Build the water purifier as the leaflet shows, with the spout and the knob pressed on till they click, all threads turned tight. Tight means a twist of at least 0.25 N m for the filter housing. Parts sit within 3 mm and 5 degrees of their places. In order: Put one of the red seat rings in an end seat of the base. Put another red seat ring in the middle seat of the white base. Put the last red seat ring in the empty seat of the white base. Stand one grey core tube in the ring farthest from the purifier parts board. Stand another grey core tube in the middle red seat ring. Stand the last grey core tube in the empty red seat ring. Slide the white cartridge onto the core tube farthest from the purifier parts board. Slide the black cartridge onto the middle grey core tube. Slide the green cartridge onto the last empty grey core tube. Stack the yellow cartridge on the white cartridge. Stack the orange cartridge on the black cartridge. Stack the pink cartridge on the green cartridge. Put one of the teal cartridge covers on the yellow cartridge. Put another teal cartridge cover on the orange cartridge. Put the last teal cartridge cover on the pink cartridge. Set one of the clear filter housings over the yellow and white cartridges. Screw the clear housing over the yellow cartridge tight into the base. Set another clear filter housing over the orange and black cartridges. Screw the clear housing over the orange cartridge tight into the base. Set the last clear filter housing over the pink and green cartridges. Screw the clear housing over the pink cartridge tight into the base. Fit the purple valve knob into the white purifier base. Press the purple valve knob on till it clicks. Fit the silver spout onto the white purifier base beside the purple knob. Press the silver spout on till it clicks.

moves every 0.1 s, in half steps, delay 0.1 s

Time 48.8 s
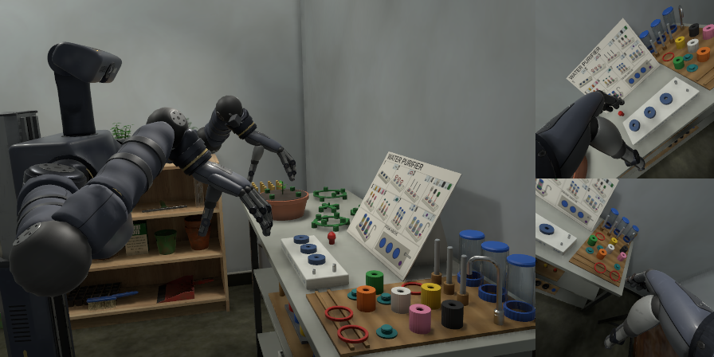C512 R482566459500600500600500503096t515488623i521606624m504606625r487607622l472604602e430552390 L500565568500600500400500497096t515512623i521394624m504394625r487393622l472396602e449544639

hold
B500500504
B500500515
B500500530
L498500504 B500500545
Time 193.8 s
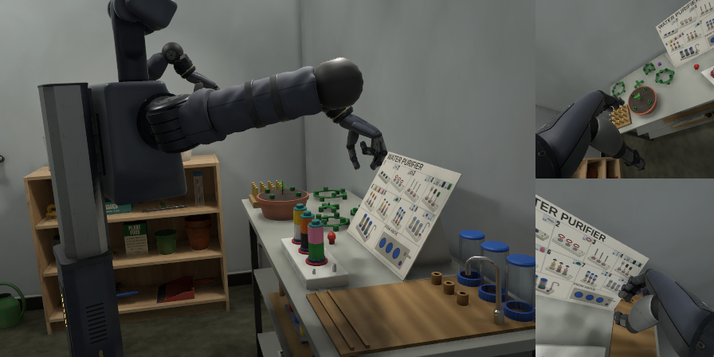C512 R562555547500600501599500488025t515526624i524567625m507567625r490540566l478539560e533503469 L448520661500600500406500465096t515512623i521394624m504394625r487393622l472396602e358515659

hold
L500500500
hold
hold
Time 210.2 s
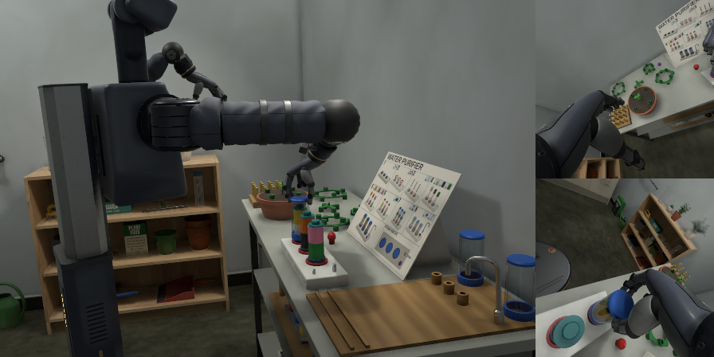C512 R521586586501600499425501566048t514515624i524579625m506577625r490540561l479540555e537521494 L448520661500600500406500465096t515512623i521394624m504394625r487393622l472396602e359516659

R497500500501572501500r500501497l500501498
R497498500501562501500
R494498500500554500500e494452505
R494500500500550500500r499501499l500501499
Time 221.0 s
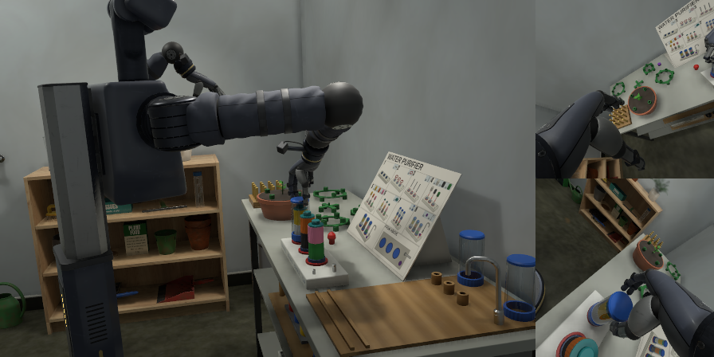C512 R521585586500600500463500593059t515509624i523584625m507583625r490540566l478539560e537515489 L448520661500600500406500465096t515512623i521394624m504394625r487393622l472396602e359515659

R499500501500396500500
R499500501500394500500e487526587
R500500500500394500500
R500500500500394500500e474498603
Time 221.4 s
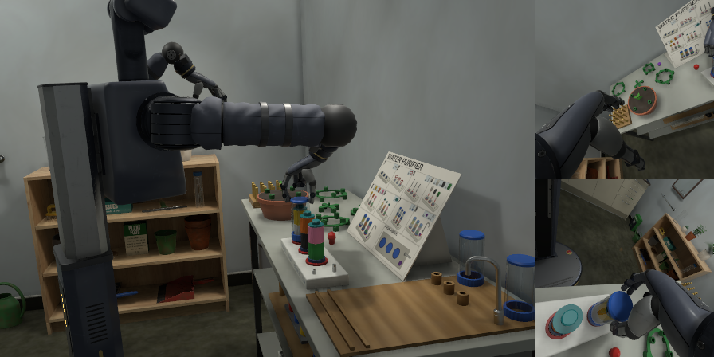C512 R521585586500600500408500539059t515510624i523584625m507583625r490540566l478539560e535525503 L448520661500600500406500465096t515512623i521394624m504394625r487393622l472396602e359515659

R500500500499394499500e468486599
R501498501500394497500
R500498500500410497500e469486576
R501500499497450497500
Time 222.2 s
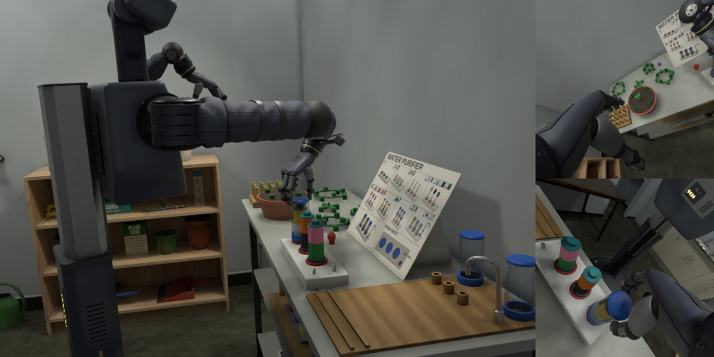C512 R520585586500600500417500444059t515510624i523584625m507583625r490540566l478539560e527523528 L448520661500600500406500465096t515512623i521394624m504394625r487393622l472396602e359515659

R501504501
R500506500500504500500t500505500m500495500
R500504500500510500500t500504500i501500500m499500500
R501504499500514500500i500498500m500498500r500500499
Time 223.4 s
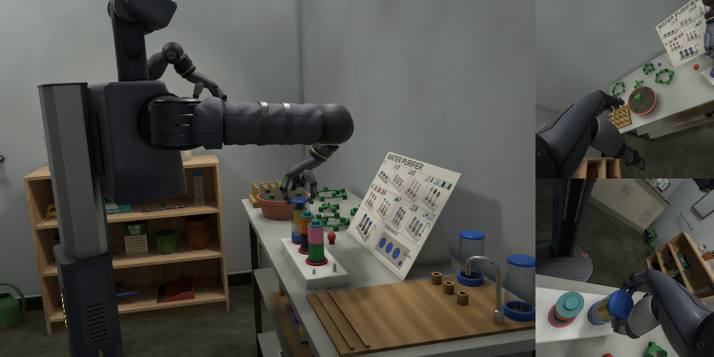C512 R521586586501600500407501536049t515515624i524579625m506578625r490540561l479539555e535524504 L449520661500600500406500465096t515512623i521394624m504394625r487393622l472396602e359515659

R499502499501600501500r500501497l500501498
R497502500501588501500
R496502501501574499500e497430481
R496502501500562500500m500492499r499501499l500501499e491410505
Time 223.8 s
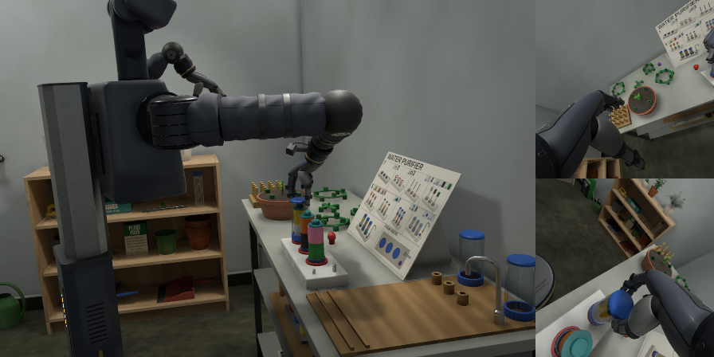C512 R521586585500600500453500588049t514514624i524579625m507578625r490541558l479540553e537516490 L448520661500600500406500465096t515512623i521394624m504394625r487393622l472396602e358515659

R497502500500554500500e489424515
R497502500500552500500t505519498r500501499l500501499e494464508
R497502500500552500500
R497502500500554500500
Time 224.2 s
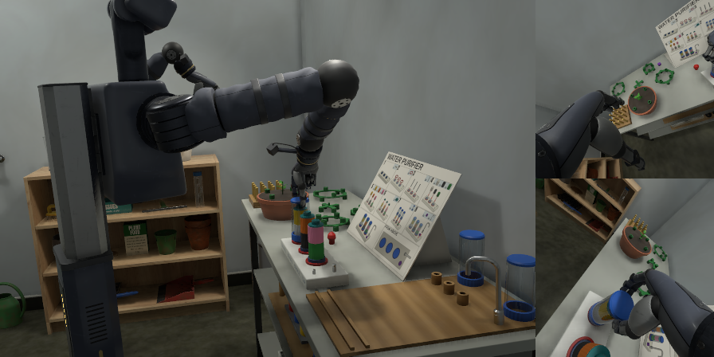C512 R521586585500600500493500600049t513514624i524578625m507578625r490542557l478541552e535502491 L448520661500600500406500465096t515512623i521394624m504394625r487393622l472396602e359515659

R497502503499562499500r499501499l500501499
R497502503499576499500
R497502503499590499500e502534544
R497502503500598500500
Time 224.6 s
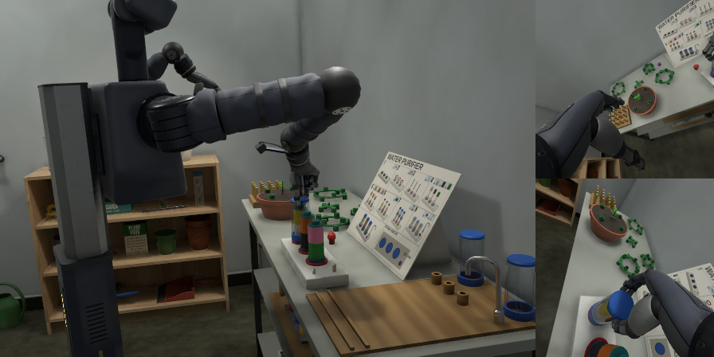C512 R521586585499600500539500592049t514514624i524578625m507578625r490542556l478542551e536507492 L449520661500600500406500465096t515512623i521394624m504394625r487393622l472396602e359515659

R498502504499602499500e493522582
R498502504499604499500t506519497i499492499r500501500
R497502505499604499500e479520597
R498502504499604499500
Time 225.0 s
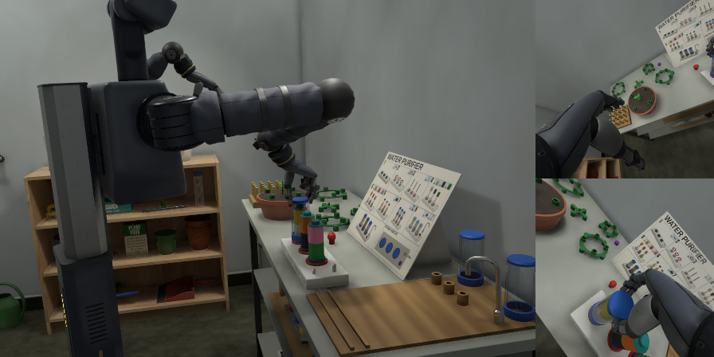C512 R521586585499600501590501543049t514514624i524578625m507578625r489543556l478542551e535512506 L448520661500600500406500465096t515512623i521394624m504394625r487393622l472396602e359515659

R500502506497588497500
R500502506497550497500
hold
hold
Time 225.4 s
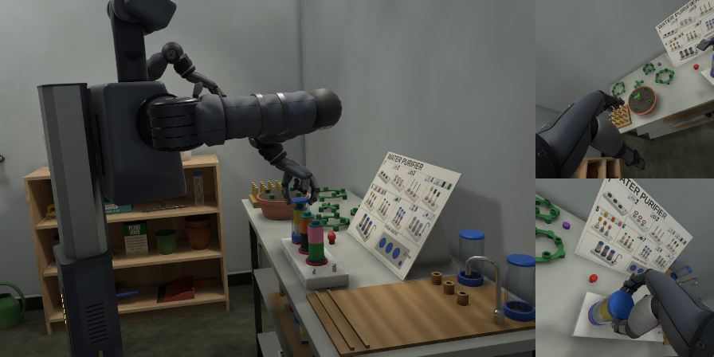C512 R521586585500600500599500486049t514514624i523579625m506578625r490543556l478542551e531517519 L448520661500600500406500465096t515512623i521394624m504394625r487393622l472396602e359515659

hold
R500500506t504511499i499495500m500495499
R500496506500498500500t500502500i500499500m500499500
R500494506500494500500t500499500i500501500m500501500
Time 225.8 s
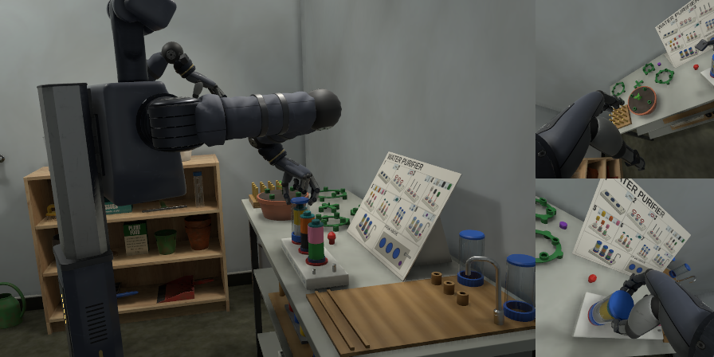C512 R521586585500600501599500485049t514514624i523579625m506578625r490543556l478542551e531517520 L448520661500600500406500465096t515512623i521394624m504394625r487393622l472396602e359515659

R501494504500484500500t500497500i500502500m500502500
R501494504499450499500t501497500i500503500m500503500e510476469
R501496501499414499500t501496500i500504500m500503500
R500498497499398499500t500497500i500502500m500503500e523474415
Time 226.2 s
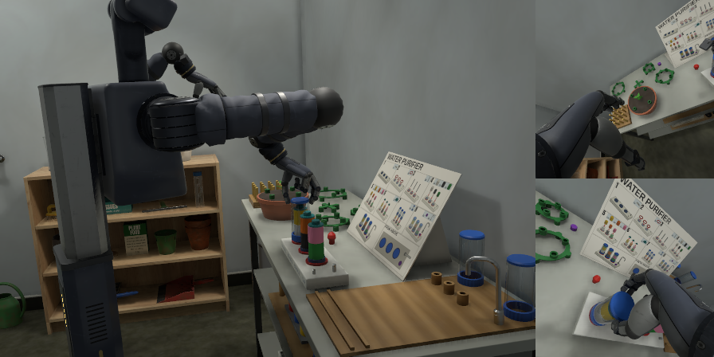C512 R521586586500600501600500502055t514512624i523582626m506582626r490543556l478542551e532515517 L448520661500600500406500465096t515512623i521394624m504394625r487393622l472396602e359515659

R500500494500396500500t500499500r500498504l501498503
R500500497500394500500m500501500r500499503l501497505e514482410
R500500500500394500500r500498507l501497505
R501500501500400500500t501500500r500500504l500499505e502474436
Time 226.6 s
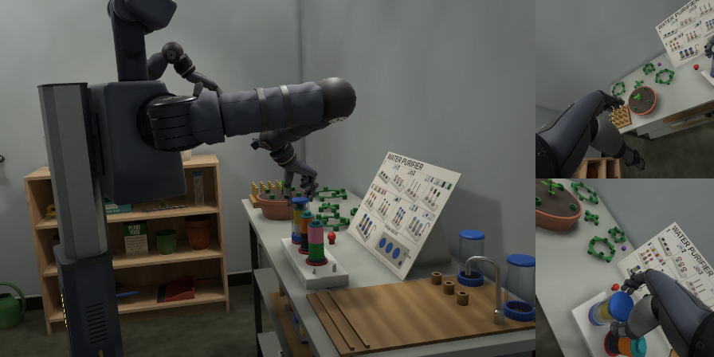C512 R520586585500600500572500570060t514509624i523584626m506584626r490542558l478540553e536510499 L448520661500600500406500465096t515512623i521394624m504394625r487393622l472396602e359515659

R501500499500408500500r500500502e495456467
R503498500501424501500r500500502l500500503
R504496502501440501500r500500502l501500502e491458508
R504498502501450499500
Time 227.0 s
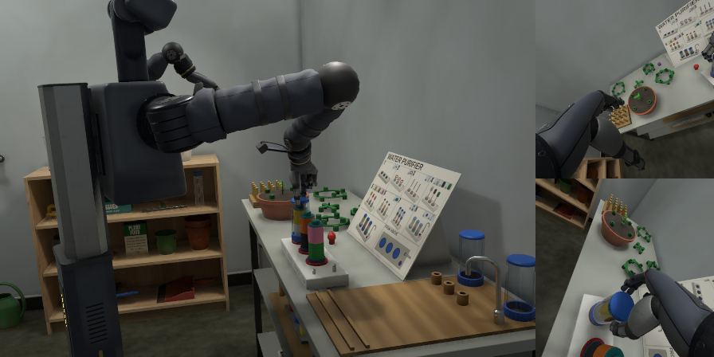C512 R520586585500600499513501599060t515509624i523584626m506584626r490541563l478539558e535503491 L448520661500600500406500465096t515512623i521394624m504394625r487393622l472396602e359515659

R503498503501452499500r500500502e506530489
R500502500500450500500e513568478
R500502497500442500500r500499501e512592484
R501500499500432500500r500499501
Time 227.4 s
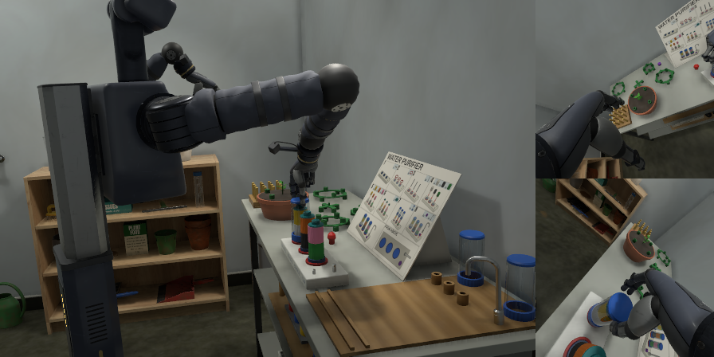C512 R521585586500600500477500597060t515509624i523584626m506584626r490541565l479539560e536507490 L448520661500600500406500465096t515512623i521394624m504394625r487393622l472396602e359516659

R501500499500420500500
R497502500500406500500
R499500501500398500500
R499500501500394500500e487524587
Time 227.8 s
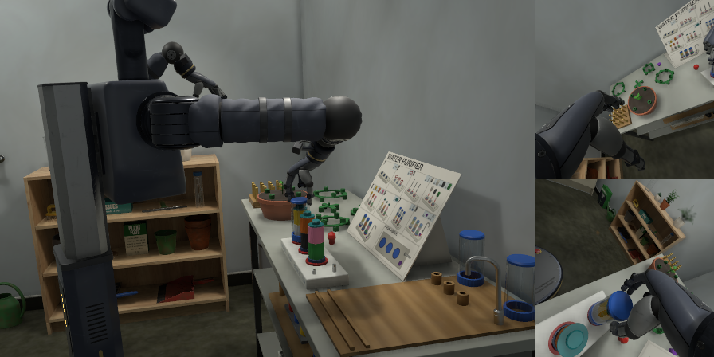C512 R521585585500600500428500569060t515509624i523584626m506584626r490540566l479539560e536522494 L448520661500600500406500465096t515512623i521394624m504394625r487393622l472396602e358515659

R500500500500394500500
R500500500500394500500e473500599
R500500500499394499500e467486602
R500500500499394496500
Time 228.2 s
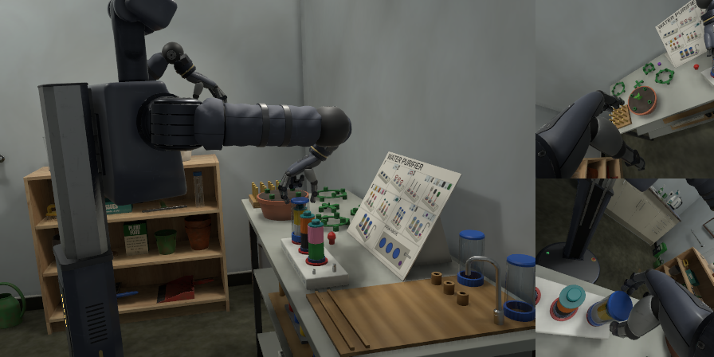C512 R521585586499600501400499500060t515509624i523584626m506584626r490540566l479539560e533526513 L449520661500600500406500465096t515512623i521394624m504394625r487393622l472396602e359515659

R501500499499406496500e467486577
R503498500499444499500
hold
hold
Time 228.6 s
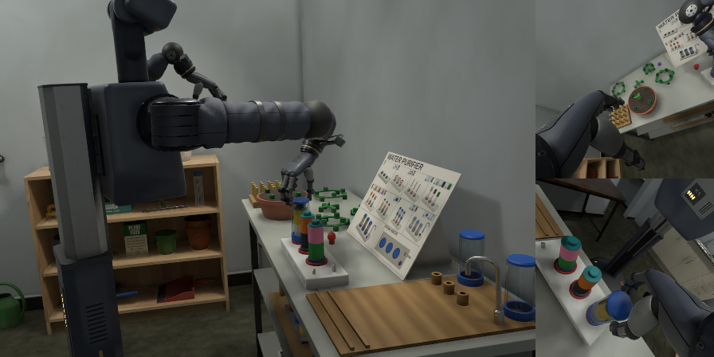C512 R520585586499600500419499442060t515509624i523584626m506584626r490540566l479539560e527523528 L448520661500600500406500465096t515512623i521394624m504394625r487393622l472396602e359516659

hold
hold
R499502501t500502500i500499500m500498500
R500506500t500505500i500495500m500495500
